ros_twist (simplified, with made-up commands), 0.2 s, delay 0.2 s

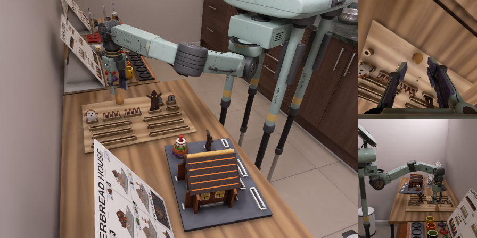R 656 -312 85, 0 0 -100, -98 -20 0, 48. Base. Camera 1081 579 618, -53 -61 -59, -77 64 3

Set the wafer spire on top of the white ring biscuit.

twist: {linear: {x: 0.000, y: -0.001, z: -0.110}, angular: {x: 0.00, y: 0.00, z: 0.00}}
gripper: {position: 0.048}
cmd_vel: {linear: {x: 0.000, y: 0.000}, angular: {z: 0.00}}
